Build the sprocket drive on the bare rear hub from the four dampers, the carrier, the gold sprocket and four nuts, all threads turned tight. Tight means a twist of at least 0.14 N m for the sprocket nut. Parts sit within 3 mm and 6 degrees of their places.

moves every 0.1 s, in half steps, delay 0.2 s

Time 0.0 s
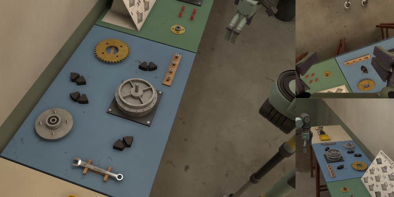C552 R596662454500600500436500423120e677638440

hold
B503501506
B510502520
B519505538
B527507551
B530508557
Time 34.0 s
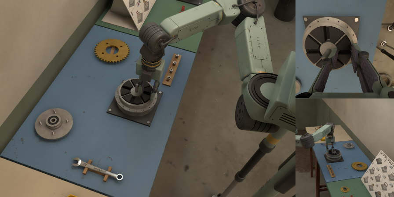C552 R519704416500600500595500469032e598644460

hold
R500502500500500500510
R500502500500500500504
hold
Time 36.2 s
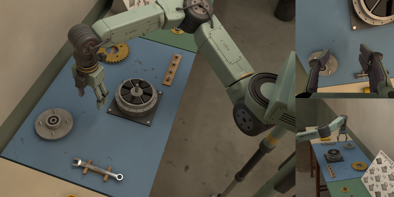C552 R466698399501600500586499450070e543641438

R399532468501512501500
R419526474501510501500
R442520482501506501500
R469510492500504503500
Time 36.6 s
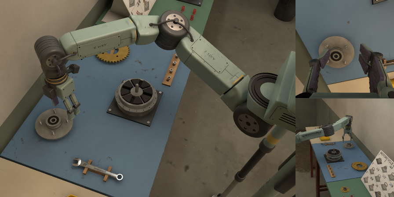C552 R445704392501600500582499443070e527647423

R489504497500502503500
R499502501
hold
hold
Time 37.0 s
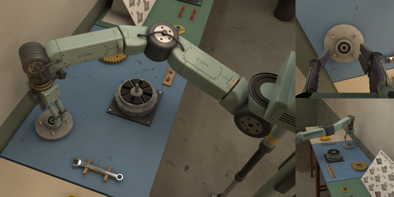C552 R439705390500600500580500441070e524649420

hold
R499516499500502500490
R496530499500504500500
R496536499
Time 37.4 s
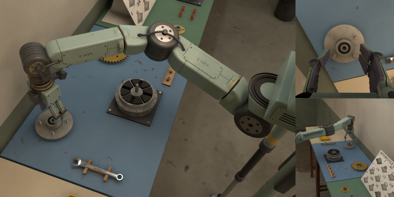C552 R439706390500600500580500440070e524649420

R497532500
R500526500
R500522500
R501514499
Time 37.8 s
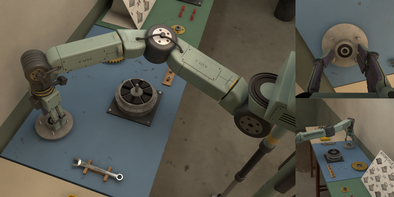C552 R439713390500600500579500439060e524652420

hold
R500500500
hold
R500500500500500500482
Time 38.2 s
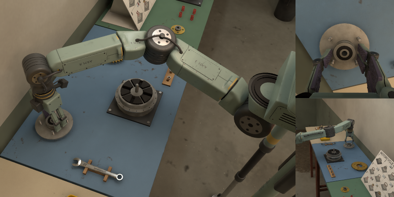C552 R439715390500600500579500439060e524653420

R500500500
hold
hold
hold
hold
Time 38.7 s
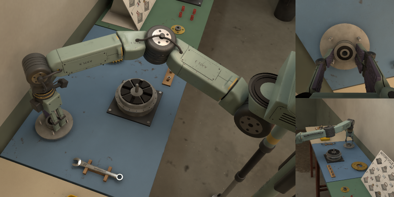C552 R439715390500600500579500439049e524653420

R500500500500500500493
hold
hold
hold
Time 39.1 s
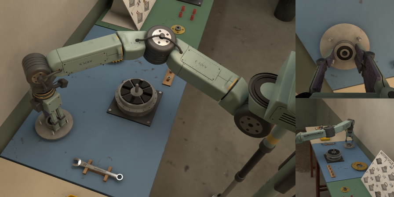C552 R439715390500600500579500439049e524653420

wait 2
R509474503500498500500
R521448510500490500500
R550434521500476500500
R578440532500464500500
R592450540500458500500
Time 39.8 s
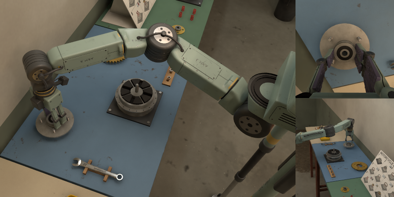C552 R442709391500600500582500443049e528648425

R597452541499456499500
R598452540499456499500
R597452539500454497500e583482559
R597452539500454497500
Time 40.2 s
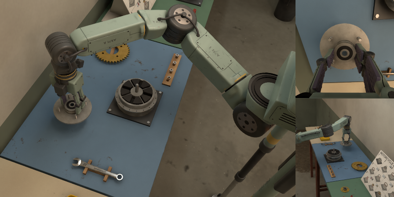C552 R460699399499600500595501470049e545641439

R595454540500456497500
R597454541500456500500
R597458539499456499500
R598468540499454499500
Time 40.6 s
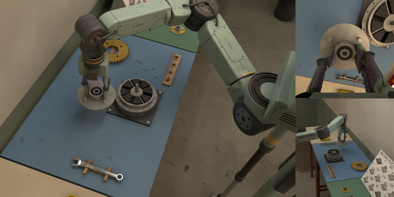C552 R480689407499600500600501502049e563638450

R599478541500454497500
R592494540501460499500
R578508532500466500500
R550524521499478499500e547536521
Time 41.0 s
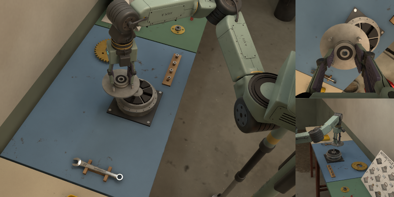C552 R500684416499600500594500533049e582640457

R524534510500490497500
R506526503
R500510500
hold
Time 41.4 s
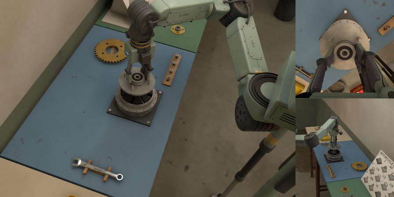C552 R509690419500600500589500545049e588645460

hold
R500498500
R500502500
R501506501499500501500
R501508501
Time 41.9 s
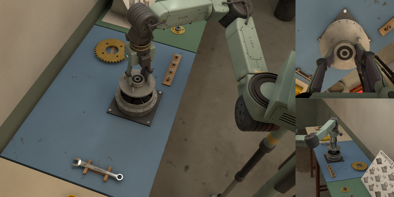C552 R509690419500600500589500545049e588646460

R501508499
R500508497
R499510499
R500510500
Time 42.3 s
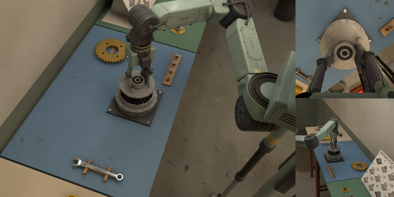C552 R509692420500600500589500545049e589647461

R500508500
R500508500
R500508500
R500510500
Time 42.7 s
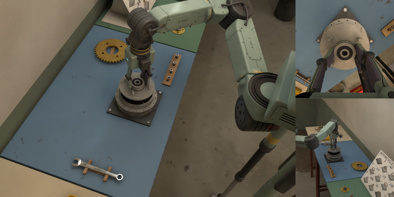C552 R509695419500600500589500545049e589648461

R500510500
R500510500
R500508500
R500508500
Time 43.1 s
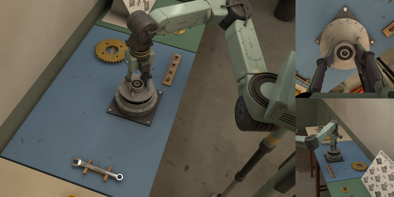C552 R509697419500600500589500545049e589649461

R500508500
R500510500
R500508500
R500504500
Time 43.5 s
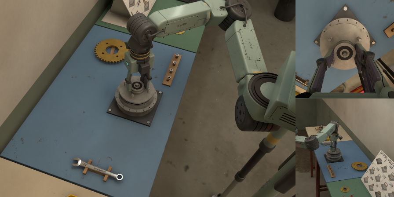C552 R509699420500600500589500545049e589650461

hold
hold
R500502500500500500510
R500502500500500500508
hold
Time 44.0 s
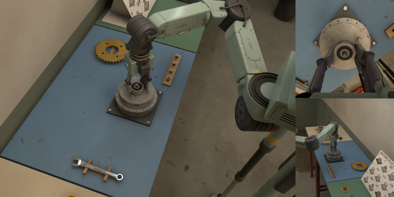C552 R509700420500600500589500545049e589650461

hold
hold
hold
R500472503
R499446510500502500500
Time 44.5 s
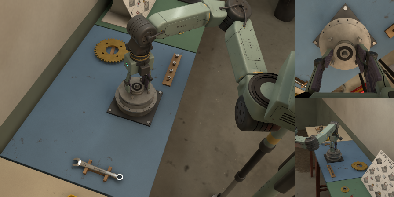C552 R509700420500600500589500545057e589650462

R492442540500512500500
R485460572500522500500
R478484596500528500500
R477506601500530500503
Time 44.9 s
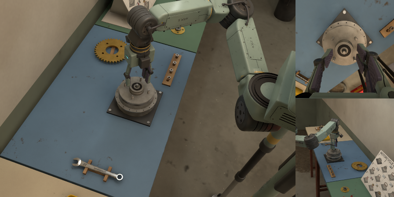C552 R508691425500600500592500540057e590646460

R478524599500530500500e500520506
R478534599500530500500
R478542599503530500500
R477546598503530500500
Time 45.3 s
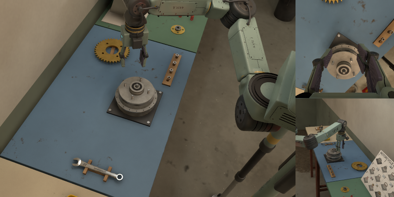C552 R503693446500600499598500520060e591649461

R477546598501530501500
R478546596501530501500
R478544594503530500500
R480540584503528500500
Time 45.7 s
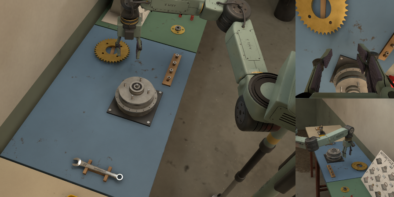C552 R499702466500600499600500498060e588653462

R482534567501522501500
R488526547501514501500
R493514527
R497504509503502500500
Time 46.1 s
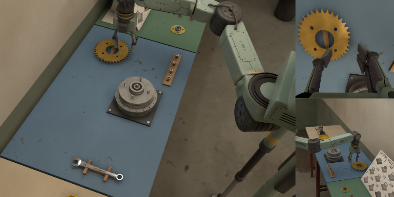C552 R495709482500600499598500481060e582657462

hold
hold
R499520499500502500497
R496538499
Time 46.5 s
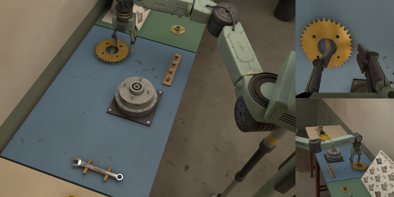C552 R495710484500600500598500479060e582657462

R497542497
R499532499
R500518500
hold
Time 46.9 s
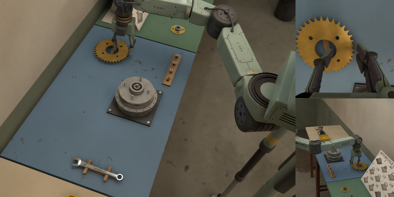C552 R494717483500600500598500478057e582660462

hold
hold
R500500500500500500473
hold
hold
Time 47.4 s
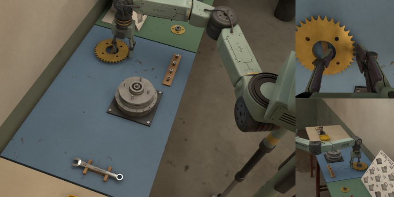C552 R494718484500600500598500478057e582661462

hold
hold
hold
hold
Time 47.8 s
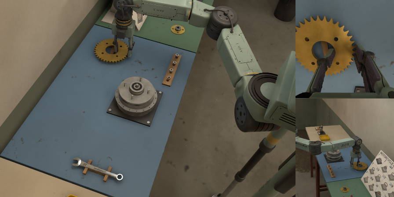C552 R494718484500600500598500478048e582661462

hold
hold
hold
R501472496499498501500
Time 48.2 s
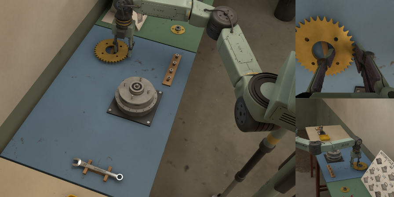C552 R494718484500600500598500478047e582661462

R506446489499496501500
R512426473501488501500
R521422456501482501500
R525426443500478503500
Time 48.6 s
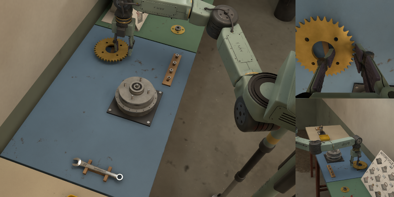C552 R495712482501600499598499480047e583657462

R528434440500478503500e537478500
R528438437500476503500e533478498
R529444436499476501500
R529452430499476501500
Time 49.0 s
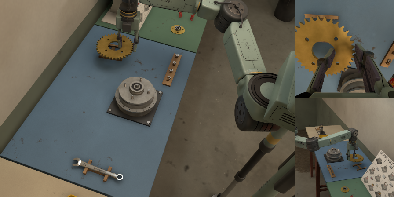C552 R500698470500600500600500496047e590651462

R532464428499476501500
R533476423500476503500
R536484420500476503500
R537490416499476501500
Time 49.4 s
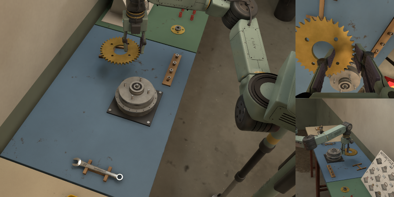C552 R507690456501600500599499514047e596647461

R537494416499476501500
R535496419499476501500
R533498420499476501500
R529504433499480501500
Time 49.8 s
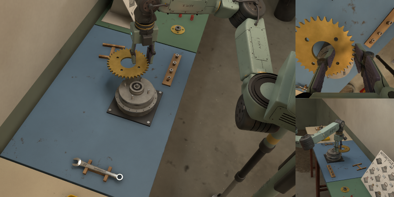C552 R515689439501600501595499531047e600646461

R522512446497486503500e509518506
R514522469497492503500e504524507
R506528486e504524507
R501520496e506512503
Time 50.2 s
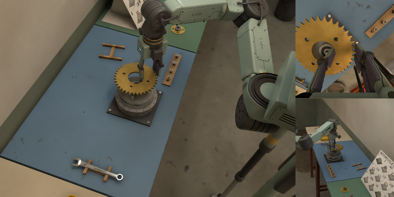C552 R520692426500600501590499543047e601648461

hold
hold
hold
hold
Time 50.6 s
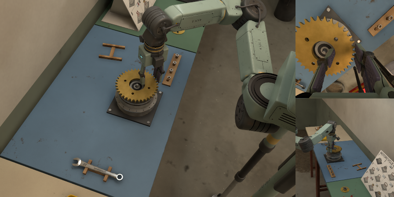C552 R521696425501600501590499543047e602649462

R500498500
R500500500497498503500
R500504500
R500504500
R500504500
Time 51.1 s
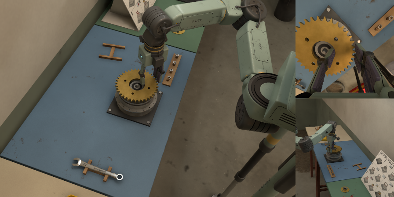C552 R521696425500600500590500544047e602650462

R500504500
hold
hold
R500502500500500500510
